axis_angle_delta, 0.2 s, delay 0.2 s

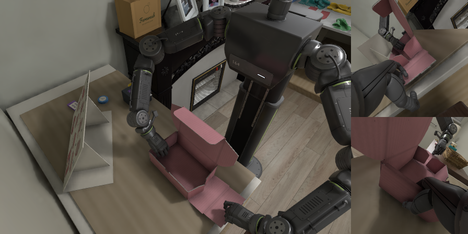R 483 -115 30, -22 -8 -97, -4 100 -7, 4, tips 14 32 104, 20 48 105, 3 48 104, -10 48 102, -23 48 92. L 497 272 45, 1 -18 -98, -4 98 -18, 25, tips 13 -14 91, 13 -66 91, 6 -37 62, -8 -34 55, -18 -33 50. Base. Camera 824 305 824, -48 -49 -73, -73 69 2

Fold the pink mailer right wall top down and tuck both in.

right position: 0.0 0.0 -0.3; rotation: -0.15 0.98 0.12 1.0; gripper: 0.0; thumb: 0.1 2.6 -1.3; index: -0.3 -1.4 -0.6; middle: 0.0 -0.6 -0.3; ring: 0.0 -0.3 -0.1; little: 0.0 0.0 0.0
left position: 0.2 -0.3 -0.8; rotation: -0.96 0.02 -0.28 3.5; gripper: 2.5; thumb: 0.0 0.0 0.0; index: 0.0 0.0 0.0; middle: 0.0 0.0 0.0; ring: 0.0 0.0 0.0; little: 0.1 0.0 0.0
base: 0.0 0.0 0.0
